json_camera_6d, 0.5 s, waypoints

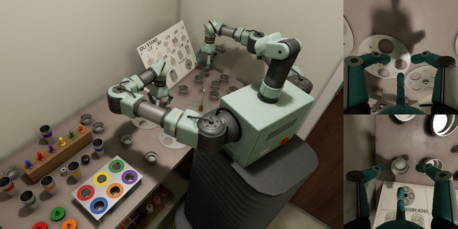R 211 -316 1557, -4 70 72, -84 37 -40, 74, tips 0 -45 146, 39 23 147, -39 22 147. L -67 -42 1309, -7 70 71, 92 -23 32, 48, tips 0 32 132, 28 -16 133, -27 -16 132. Base. Camera 969, 4 -69 -72
{"right": {"position": [0.211, -0.316, 1.557], "rotation": [0.542, 0.618, -0.569, -0.839, 0.366, -0.402], "gripper": 0.074, "thumb": [0.000, -0.045, 0.146], "index": [0.039, 0.023, 0.147], "middle": [-0.039, 0.022, 0.147]}, "left": {"position": [-0.067, -0.042, 1.309], "rotation": [-0.388, -0.672, 0.630, 0.919, -0.233, 0.318], "gripper": 0.048, "thumb": [0.000, 0.032, 0.132], "index": [0.028, -0.016, 0.133], "middle": [-0.027, -0.016, 0.132]}, "base": [0.000, 0.000, 0.000]}

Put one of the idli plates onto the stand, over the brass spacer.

{"right": {"position": [0.213, -0.316, 1.557], "rotation": [0.542, 0.618, -0.569, -0.839, 0.366, -0.401], "gripper": 0.074, "thumb": [0.000, -0.045, 0.146], "index": [0.039, 0.023, 0.147], "middle": [-0.039, 0.023, 0.147]}, "left": {"position": [-0.070, -0.002, 1.350], "rotation": [-0.430, -0.658, 0.618, 0.902, -0.286, 0.323], "gripper": 0.048, "thumb": [0.000, 0.032, 0.132], "index": [0.028, -0.016, 0.132], "middle": [-0.028, -0.016, 0.132]}, "base": [0.000, 0.000, 0.000]}
